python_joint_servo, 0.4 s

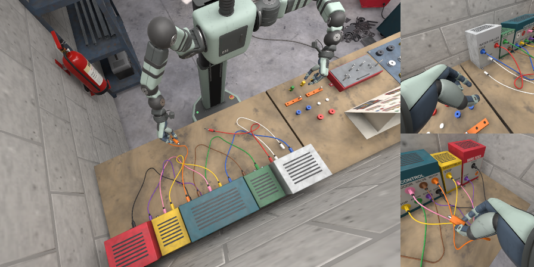R joints 150 17 -55 128 -36 13 34, 403 -447 248, 45 43 -78, 39 -88 -26, 4, tips 16 27 105, 13 50 105, 6 37 53, -8 37 46. L joints 96 97 87 123 43 -13 -50, 415 292 251, -5 -59 -81, -100 9 -1, 12, tips 12 -22 104, 13 -57 105, 6 -36 62, -8 -34 55. Torso joints 793. Base. Camera 745 -390 1092, -35 8 -93, 41 91 -8
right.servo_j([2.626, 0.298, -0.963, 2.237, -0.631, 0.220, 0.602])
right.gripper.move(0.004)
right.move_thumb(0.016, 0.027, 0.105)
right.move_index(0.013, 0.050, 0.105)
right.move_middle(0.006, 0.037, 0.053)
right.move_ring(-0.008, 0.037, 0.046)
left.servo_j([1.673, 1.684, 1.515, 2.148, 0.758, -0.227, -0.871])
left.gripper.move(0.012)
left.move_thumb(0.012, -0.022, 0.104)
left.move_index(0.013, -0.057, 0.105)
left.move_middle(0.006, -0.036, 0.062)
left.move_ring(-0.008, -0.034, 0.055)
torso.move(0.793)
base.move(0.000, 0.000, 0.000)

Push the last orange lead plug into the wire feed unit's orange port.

right.servo_j([2.622, 0.309, -0.962, 2.227, -0.631, 0.220, 0.610])
right.gripper.move(0.000)
right.move_thumb(0.017, 0.041, 0.101)
right.move_index(0.015, 0.038, 0.101)
left.servo_j([1.675, 1.679, 1.518, 2.157, 0.762, -0.217, -0.861])
left.move_middle(0.006, -0.037, 0.062)
base.move(0.002, -0.044, -0.002)
